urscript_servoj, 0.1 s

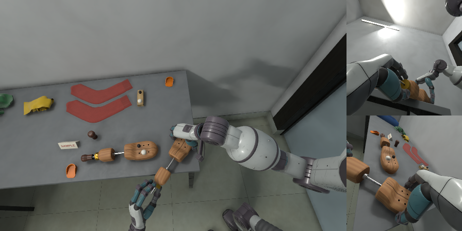R joints 19 17 -23 131 5 -84 16, 509 -77 28, 0 0 -100, 97 26 0, 77, tips 21 7 153, 30 105 155, 6 104 155. L joints 6 30 -14 92 -13 66 79, 448 152 28, 23 -97 1, -50 -12 -86, 32, tips 20 -31 153, 34 -83 154, 9 -85 154. Torso joints 479. Base. Camera 282 110 813, 41 -27 -87, -67 -74 -8
servoj([0.3325, 0.2941, -0.4046, 2.2884, 0.0845, -1.4659, 0.2766]) # right
rq_move(90) # right
set_thumb([0.021, 0.007, 0.153]) # right
set_index([0.030, 0.105, 0.155]) # right
set_middle([0.006, 0.104, 0.155]) # right
servoj([0.0986, 0.5155, -0.2431, 1.6060, -0.2333, 1.1564, 1.3798]) # left
rq_move(186) # left
set_thumb([0.020, -0.031, 0.153]) # left
set_index([0.034, -0.083, 0.154]) # left
set_middle([0.009, -0.085, 0.154]) # left
set_torso([0.479])
set_base([0.000, 0.000, 0.0000])

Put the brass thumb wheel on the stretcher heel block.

servoj([0.3317, 0.2945, -0.4047, 2.2870, 0.0857, -1.4643, 0.2763]) # right
rq_move(122) # right
set_thumb([0.023, 0.038, 0.151]) # right
set_index([0.030, 0.086, 0.153]) # right
set_middle([0.006, 0.091, 0.153]) # right
servoj([-0.0178, 0.6073, -0.2752, 1.7822, -0.0935, 0.7624, 1.6665]) # left
rq_move(184) # left
set_thumb([0.021, -0.032, 0.152]) # left
set_index([0.034, -0.084, 0.154]) # left
set_middle([0.009, -0.086, 0.154]) # left
set_base([0.000, 0.000, -0.0001])
